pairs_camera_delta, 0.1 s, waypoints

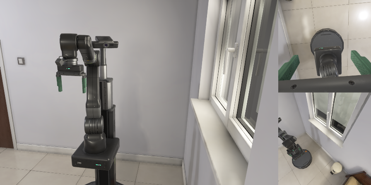R -322 -13 1000, -2 96 27, -99 -6 12, 110. Camera 1543, 2 -96 -28

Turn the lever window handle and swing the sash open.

position x=+1 y=-22 z=-6
